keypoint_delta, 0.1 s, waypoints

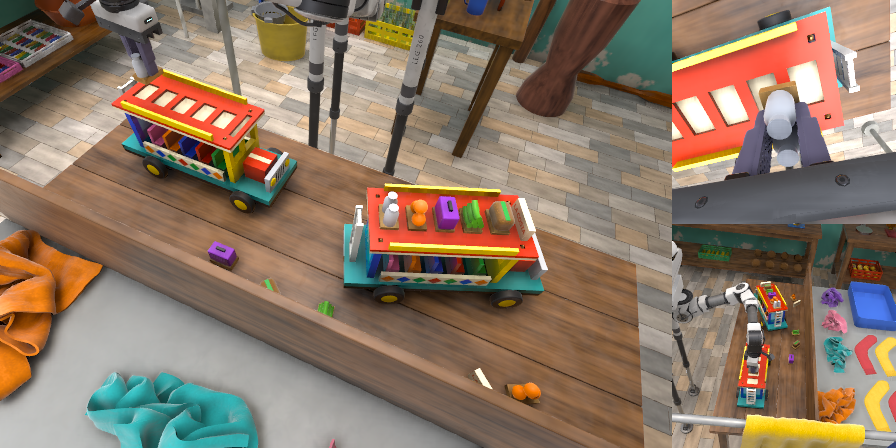R -359 463 693, 1 100 0, -89 1 46, 22. Base. Camera 721, 5 82 57, 100 -6 0

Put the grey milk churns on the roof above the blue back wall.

R484508503480500510518500489 B500500500
